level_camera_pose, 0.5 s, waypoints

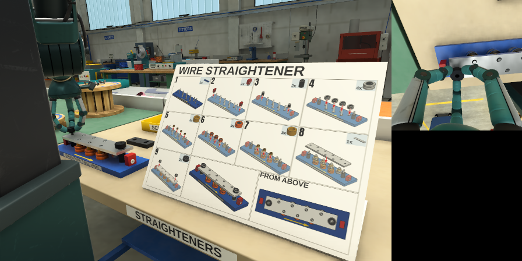R -410 214 834, 1 100 -4, 30 -4 -95, 24, tips 0 -18 152, 17 10 152, -19 11 152. Base. Camera 295, -1 28 96, 100 5 0
R398554459501600496530496405024t500500500i500500500m500500500 B500500500

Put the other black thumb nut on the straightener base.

R398555458501600496529496404008t500514494i484491492m517489491
